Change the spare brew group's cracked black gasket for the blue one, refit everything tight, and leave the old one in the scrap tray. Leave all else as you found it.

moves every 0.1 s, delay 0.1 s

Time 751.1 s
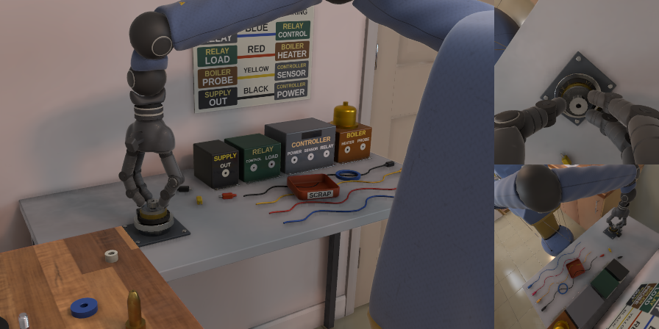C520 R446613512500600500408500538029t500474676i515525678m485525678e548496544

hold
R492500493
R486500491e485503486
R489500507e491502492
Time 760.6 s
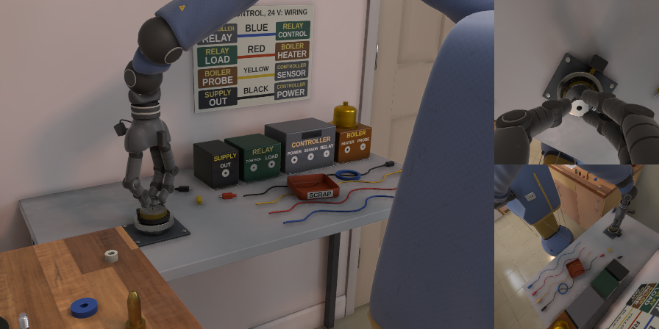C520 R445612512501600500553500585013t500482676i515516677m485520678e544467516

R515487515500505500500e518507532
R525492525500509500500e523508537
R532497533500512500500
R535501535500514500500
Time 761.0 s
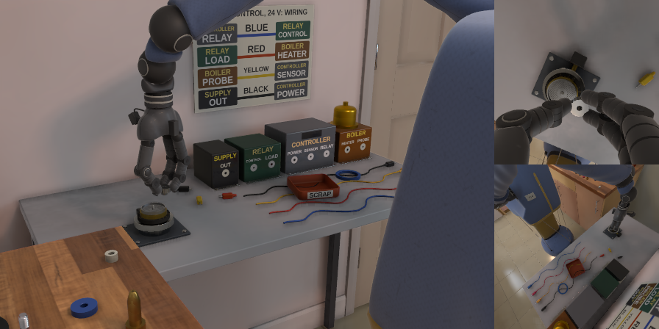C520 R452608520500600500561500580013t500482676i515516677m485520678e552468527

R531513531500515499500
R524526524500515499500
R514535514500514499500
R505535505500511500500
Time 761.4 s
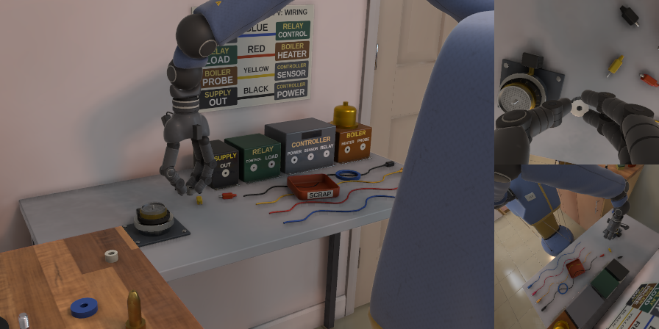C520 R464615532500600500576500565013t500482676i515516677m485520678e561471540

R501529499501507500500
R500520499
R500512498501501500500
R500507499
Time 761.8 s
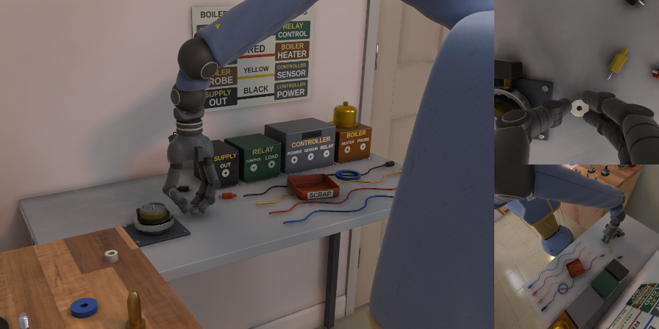C520 R465627533500600500582500558013t500482676i515516677m485520678e559480545

hold
R500500499500500500500
hold
Ri500488496m500482493
hold
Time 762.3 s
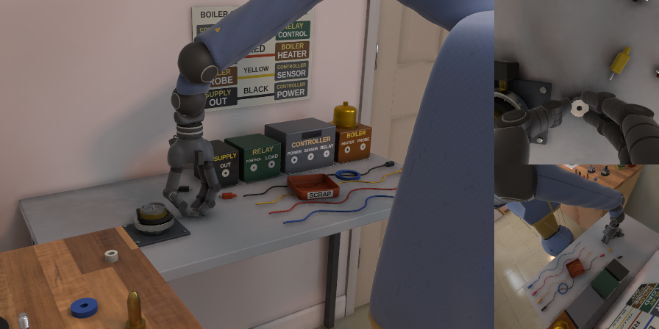C520 R465628533500600500582500557013t500482676i515516677m485520678e559481545

hold
R499499498
hold
hold
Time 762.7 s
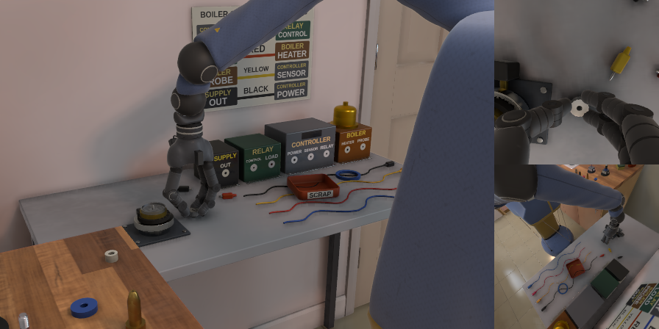C520 R465628533500600500582500557013t500482676i515516678m485520678e559481545

hold
Rt500509497i500494498m500491497
Rt500499500i500499500m500499500
Rt500499500i500501500m500501500
Rt500498500i500503500m500503500
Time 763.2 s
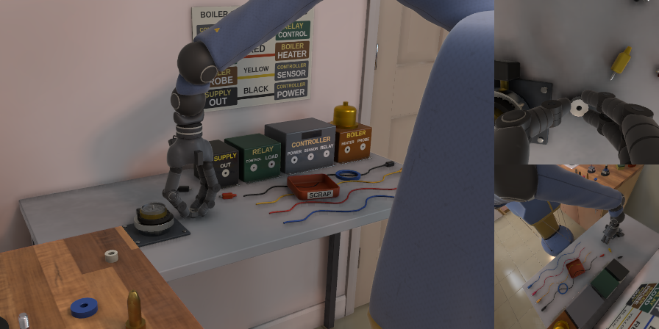C520 R465628533500600500582500557015t500480676i515516678m485521678e559481545

Rt500497500i500504500m500504500
Rt500492500i500511500m500508500
Rt500490500i500513500m500510500
Ri500509500m500505500
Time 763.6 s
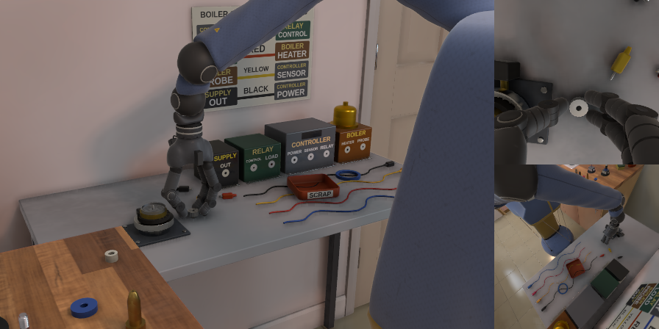C520 R465628533500600500582500557027t500475676i515523678m485527678e559481545

hold
hold
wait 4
R500493499
R500484499
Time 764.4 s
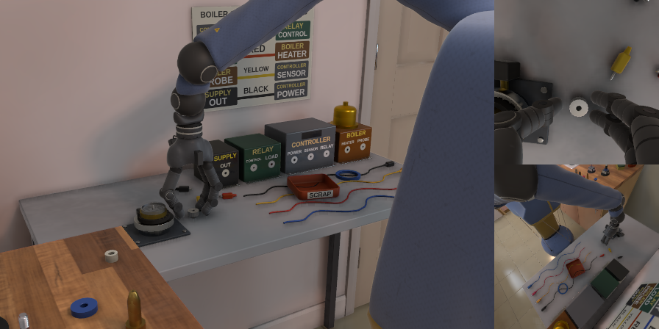C520 R465628533500600500582500557038t500469676i515529678m485530678e559481545

R499472498500497500500
R498463497500492500500e506476488
R493461492500487500500
R485467484500484500500
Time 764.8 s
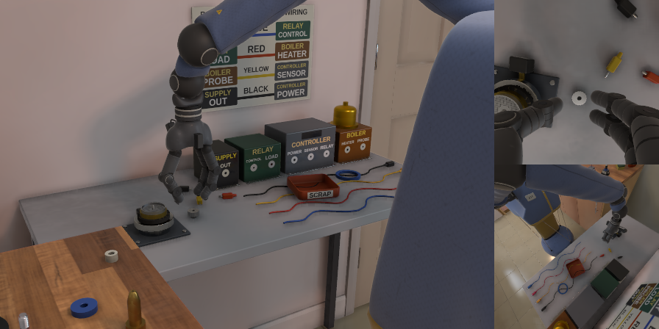C520 R464616532500600500577500563038t500469676i515529678m485530678e561474543

R477478476500483499500
R472490471500482499500
R471497469500483500500e474511483
R472501470500484500500e476516488
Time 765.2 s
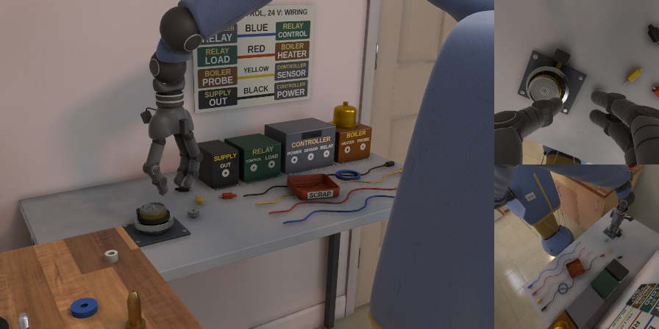C520 R454609522501600500559500581038t500469676i515529678m485530678e555468532

R477505475500487500500e478517491
R484510482500492501500e483520498
R491512490500496501500e489521505
R497510496e494516506
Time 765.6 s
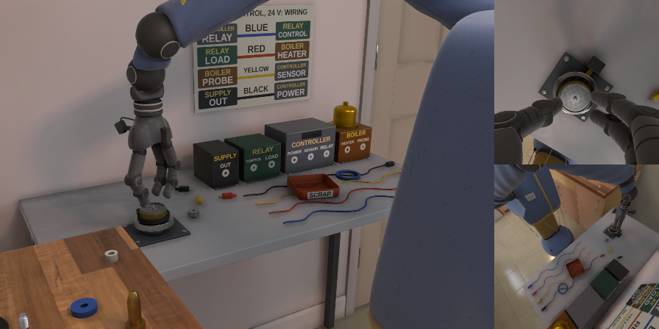C520 R446612513500600500545500589038t500469676i515529678m485530678e547474528

R500506498
R501502499
hold
hold
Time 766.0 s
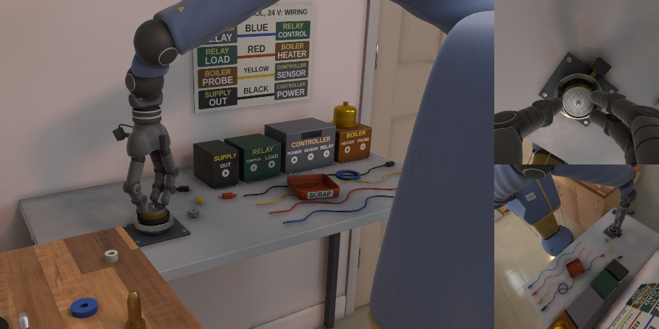C520 R445615513500600500544500590038t500469676i515529678m485530678e545478530

hold
hold
hold
R501499500
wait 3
Rt500508500i500492500m500492500
Rt500512500i500488500m500488500
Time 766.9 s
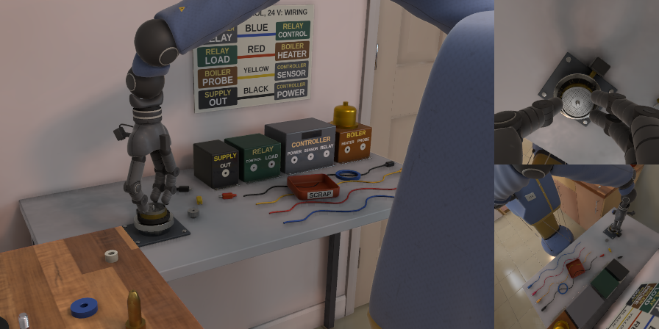C520 R445615513500600500544500590038t500469676i515529678m485530678e546478530

Rt500511500m500488500
Rt500500499i500498499m500498499
Rt500507496i500493496m500493496
Rt500515493i500488494m500487494
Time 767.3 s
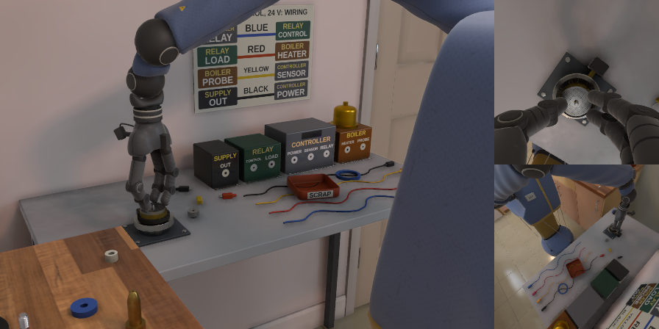C520 R445615513500600500544500590028t500475677i515525679m485526679e546478530

Rt500516493i500487494
Ri500486495
hold
Rt500515494
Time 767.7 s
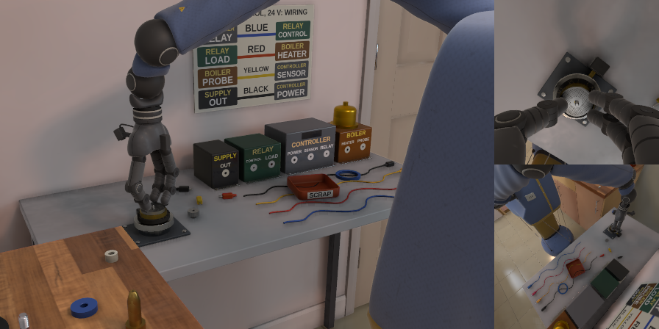C520 R445615513500600500544500590028t500476676i515526678m485527678e546478530

hold
R500496498
R500491498
R500487497
R501485495
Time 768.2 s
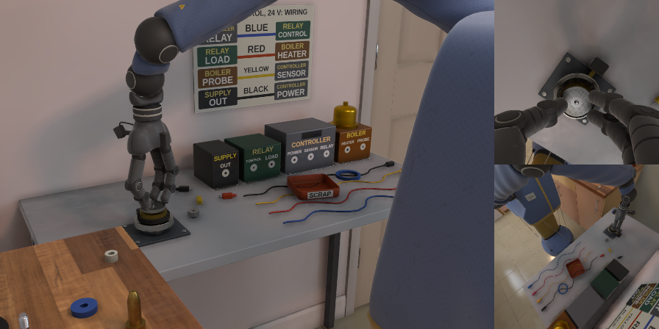C520 R445613513500600500544500590028t500476676i515526678m485527678e546477530

R506486487
R514489477
R520494468
R523497462
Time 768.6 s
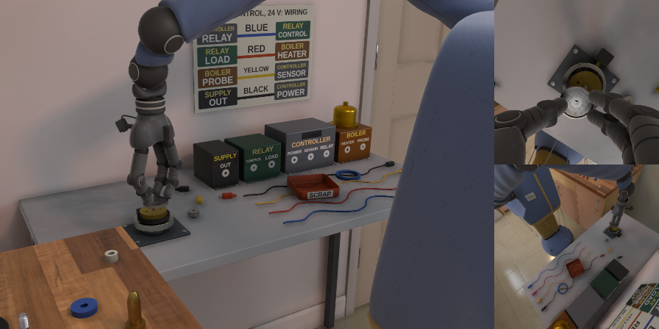C520 R449608506500600500544500590028t500476676i515526678m485527678e548473529

R523506463
R520518467
R514529476
R507535488
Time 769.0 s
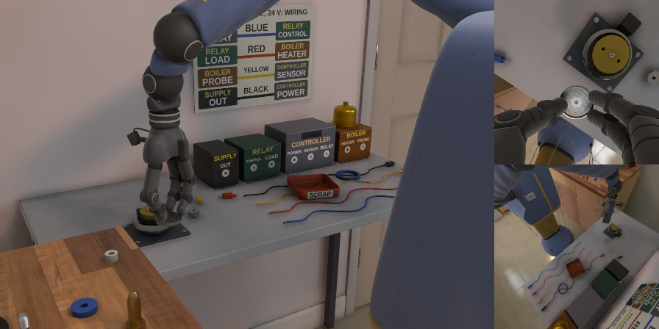C520 R458613492500600500544500590028t500476676i515526678m485527678e550473530

R502533496
R500525499
R501516499
R501510499
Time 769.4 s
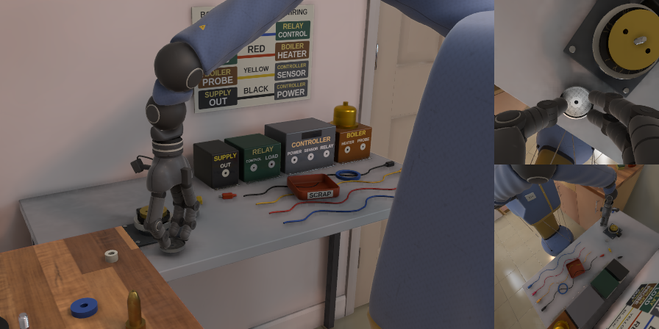C520 R459626491500600500544500590028t500476676i515526678m485527678e545481532

R500505499
hold
hold
hold
Rt500513495i500488496m500488496
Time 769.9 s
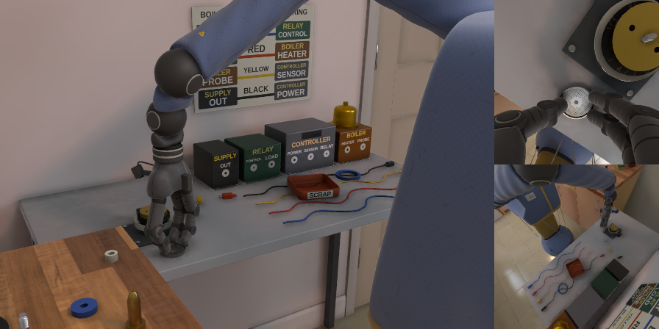C520 R459628490500600500544500590028t500475676i515526678m485526678e544483532

R501498499t500505498i500495498m500495498
Rt500495500i500503499m500502499
Rt500492501i500506500m500506500
Rt500491501i500508501
Rt500494501i500505501
Rt500498500
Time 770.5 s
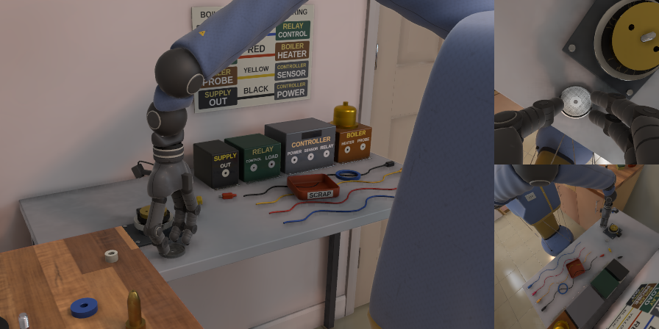C520 R459628490500600500544500590039t500469676i515530678m485530678e545483532

hold
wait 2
R500492499e500495497
R500481499
R499468501
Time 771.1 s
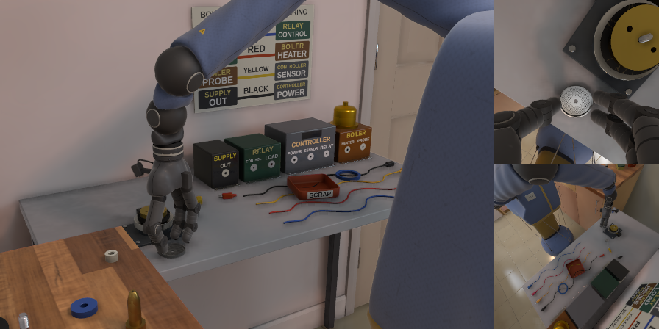C520 R459626490500600500544500590043t500467677i515532678m485532678e545482532

R497458506
R491460517
R481472531
R476488540
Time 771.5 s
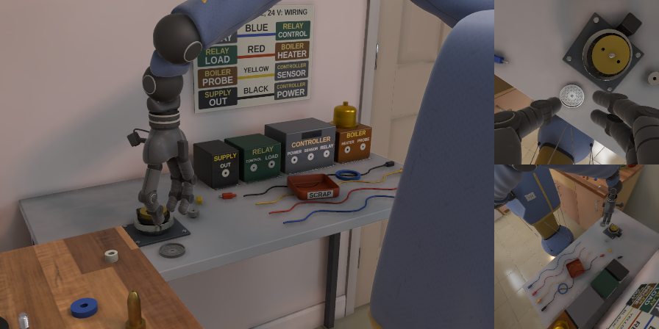C520 R456611495500600500544500590043t500467677i515532678m485532678e550473530

R475498542
R480506534
R487513522
R494516511
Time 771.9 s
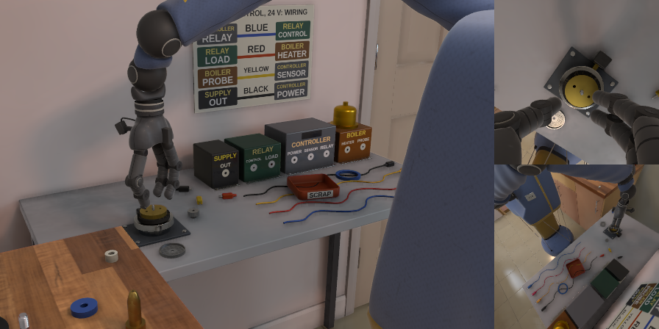C520 R447611511500600499544501590043t500467677i515532678m485532678e548476530

R498514504
R500508500
hold
hold
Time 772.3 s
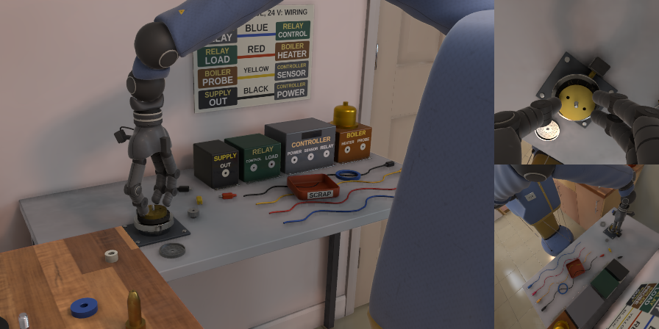C520 R446616513500600500544500590043t500467677i515532678m485532678e545480531

hold
R500499499t500508500i500492500m500492500
Rt500512500i500488500m500488500
Rt500511500i500488500m500488500
Rt500504498i500497498m500496498
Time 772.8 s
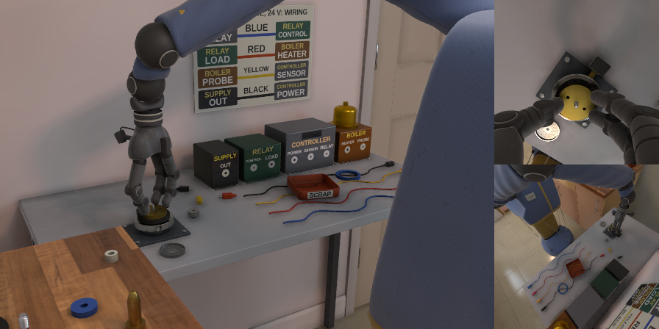C520 R446616513500600500544500590033t500472677i515528678m485528679e545480531

Rt500514493i500489495m500489495
Rt500524489i500482492m500481492
Rt500526489i500480493m500480493
hold
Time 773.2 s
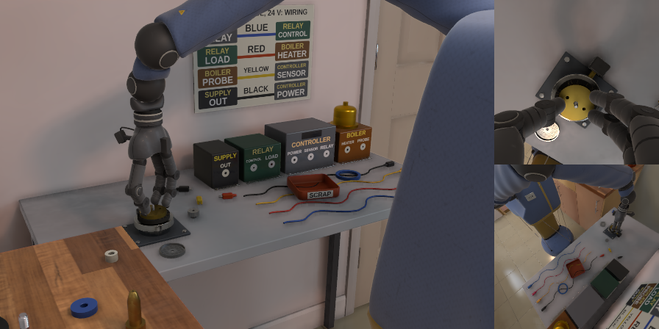C520 R446617513500600500544500590033t500472676i515528678m485528678e545480531

hold
R500494499
R500489499
R500485499
R500485498
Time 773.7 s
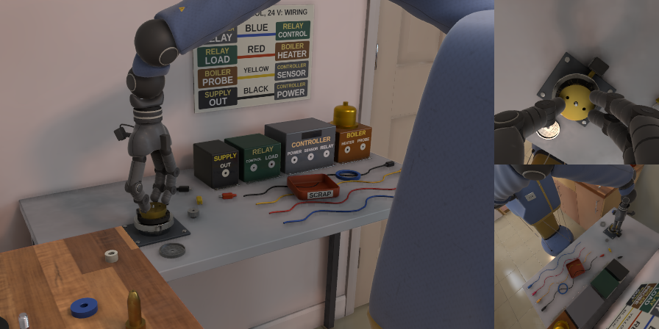C520 R446614513500600500544500590033t500472676i515528678m485528678e546479531

R500485499
R502486499
R510486499
R521487500
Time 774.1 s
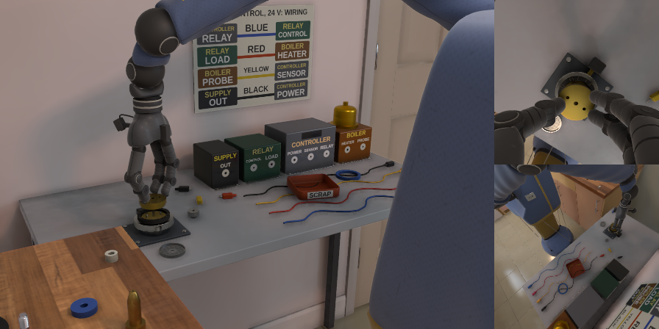C520 R446609513500600500544500590033t500473676i515528678m485528678e548475530

R534490501e524486513
R544494501
R548497500
R547500500
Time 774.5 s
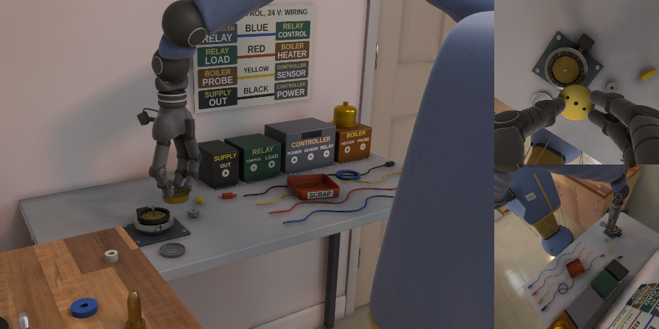C520 R461606514499600500545500590033t500473676i515528678m485528678e558469535

R543510500
R535522500
R521532499
R508535499
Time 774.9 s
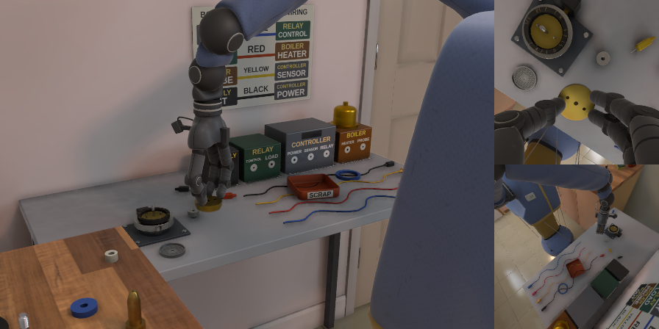C520 R478613514499600500544500590033t500473676i515528678m485528678e569468544

R501530499e487519504
R500521499
R500512498
R501506499
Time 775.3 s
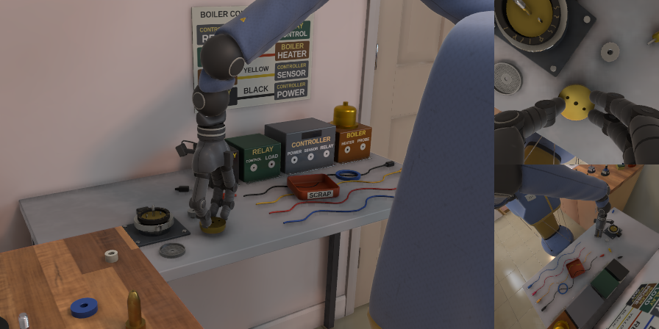C520 R479625514500600500544500590033t500473676i515528678m485528678e565475547

R500502499
hold
hold
hold
hold
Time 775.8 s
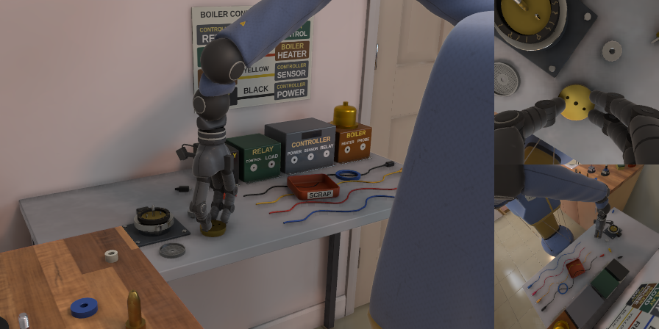C520 R479626514500600500544500590033t500473676i515528678m485528678e565477547

Rt500525490
R500498499t500516493i500487495m500487495
Rt500500498i500500498m500500498
R500496499t500489500i500510499m500509499
R500487499t500487501i500512500m500511500
R499477499
R494466498t500495501i500505501
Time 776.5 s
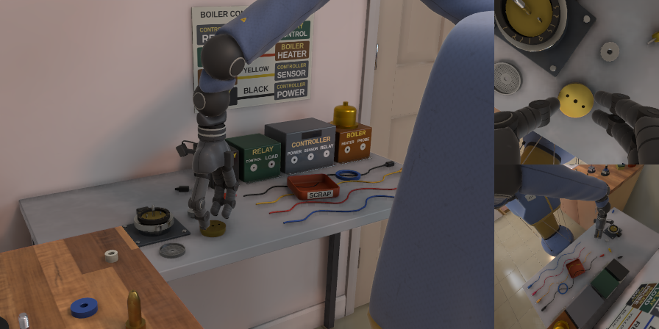C520 R479623514500600500544500590051t500462676i515536678m485536678e566476547

R487461498t500499500i500501500
R472469498
R457483497
R449494497
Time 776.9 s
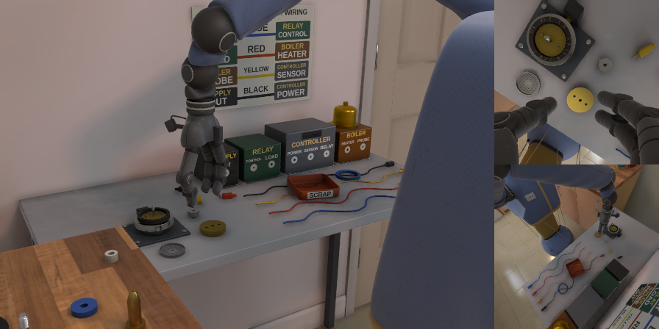C520 R471609514500600500544500590056t500460677i515539678m485539678e566469543

R448499497e462512474
R455506498
R463511497
R477517499
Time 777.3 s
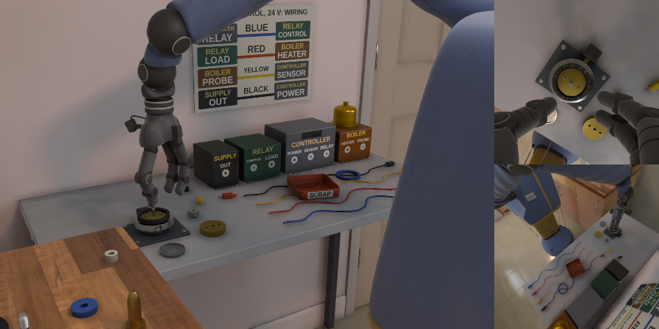C520 R450611513501600499544500590056t500460677i515539678m485539678e551473532

R489519499
R497516499
R500510499
R501505500
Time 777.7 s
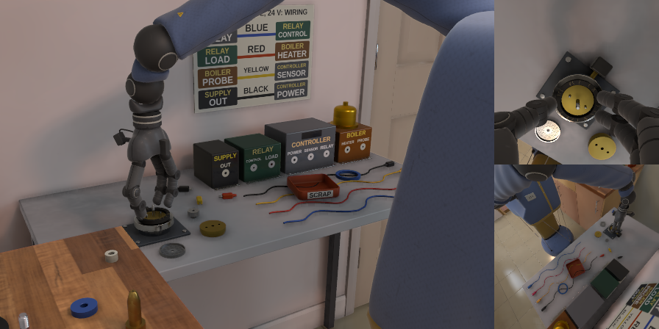C520 R445618513500600500544500590056t500460677i515538678m485539678e545480530

hold
hold
hold
Rt500508500i500492500m500492500
Rt500512500i500489500m500488500
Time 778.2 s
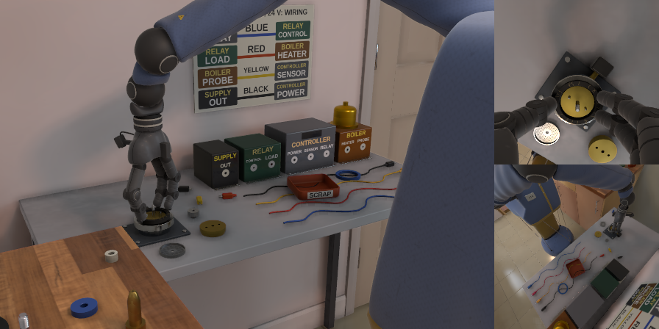C520 R445619513500600500544500590056t500460677i515538678m485538678e545481531

Rt500511500i500489500
R500499498t500504499i500496499m500495499
Rt500514494i500488496m500487496
Rt500525489i500480493m500479493
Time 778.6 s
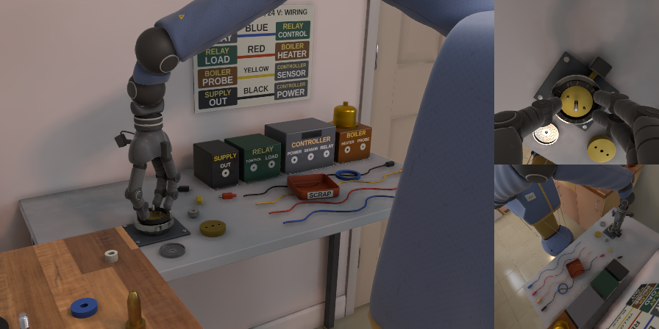C520 R446619513500600500544500590044t500467677i515534679m485535679e545481531

Rt500526489i500479493m500478493
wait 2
R500497498
R500496498
R500495498
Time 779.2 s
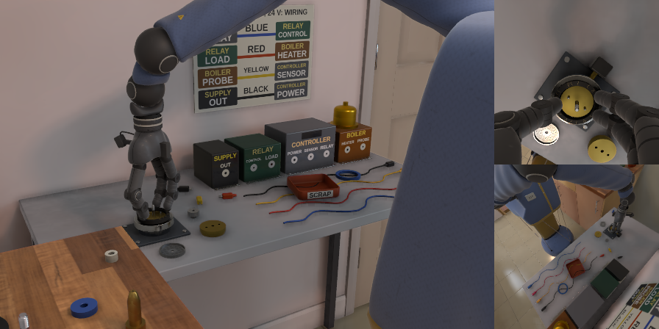C520 R445619513500600500544500590044t500468676i515535678m485535679e545481530

R500495499
R500495499
R501494499
R501487499
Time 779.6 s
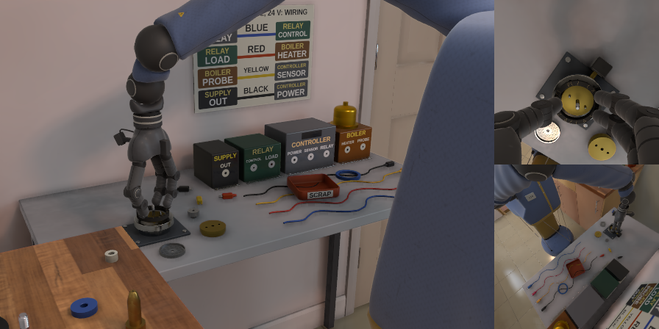C520 R445617513500600500544500590044t500468676i515535678m485535678e545480530

R502479500
R507474503501500501500
R514473508502501504500
R526481514503502509500
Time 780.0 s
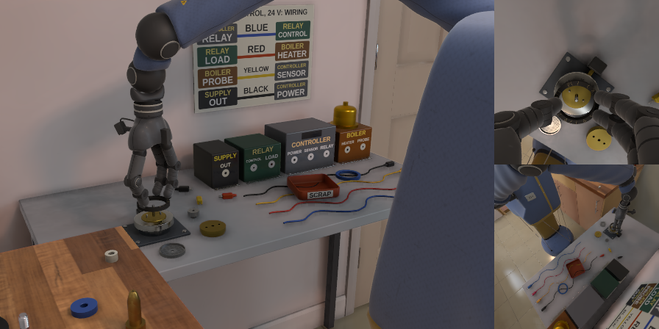C520 R446610514499600501544500590044t500468676i515535678m485535678e548475530

R535490519505503514500
R538497521506503517500
R536499519507504518500
R534500518507505517500e548494529
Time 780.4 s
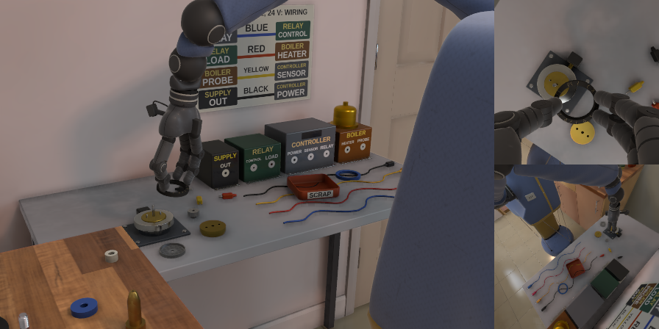C520 R459605521481598508547502588044t500468676i515535678m485535678e568468543

R534500517507505517500e545496525
R533500517508504517500
R534501518509504517500
R534501519509505516500
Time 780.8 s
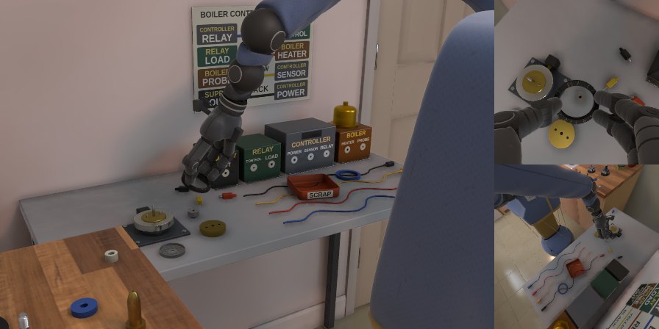C520 R472605530458589520552506585044t500468676i515535678m485535678e588466554

R534501518509505516500e531507518
R537501520509506514500e530508517
R541500523508506511500e533512519
R543499525504507504500e543520526
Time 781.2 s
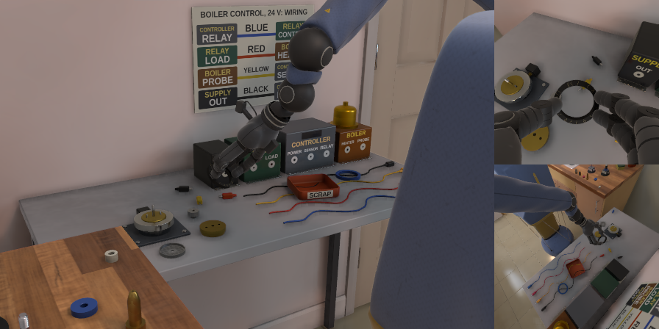C520 R487605539441573534557508582044t500468676i515535678m485535678e602468562

R543499527499507496500e546514521
R538499525494506489500
R532497522491506485500
R529496520490506483500
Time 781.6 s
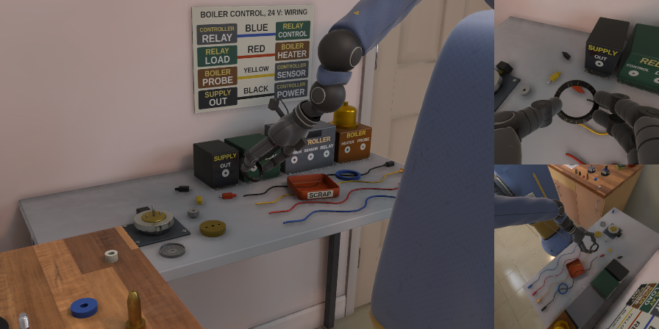C520 R505605550446575538564507577044t500468676i515535678m485535678e620472569

R529497520489505483500e525491497
R529497520488505484500e526499502
R530497521487505484500e527513510
R530497521487505485500e523515511
